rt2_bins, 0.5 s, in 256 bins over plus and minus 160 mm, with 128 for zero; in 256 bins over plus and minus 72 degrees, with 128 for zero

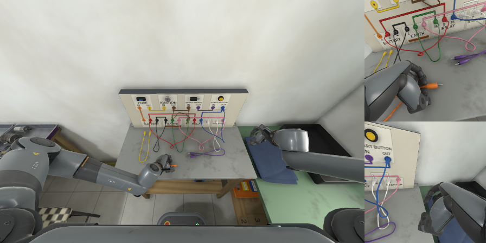R 472 -352 167, 13 34 -93, 82 -57 -10, 11, tips 18 27 107, 26 66 109, 6 44 75, -13 40 67. L 400 67 -4, 0 -39 -92, -97 -21 9, 0, tips 18 -34 105, 25 -56 106, 6 -44 68, -13 -41 60. Base. Head 0 49. Camera 126 0 699, 66 0 -75, 0 -100 0

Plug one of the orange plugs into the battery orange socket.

0 128 128 128 128 128 128 225 128 128 128 128 128 128 128 128 128 128 128 128 128 128 128 128 128 128 250 128 128 128 128 128 128 128 128 131 128 128 132 128 128 128 128 128
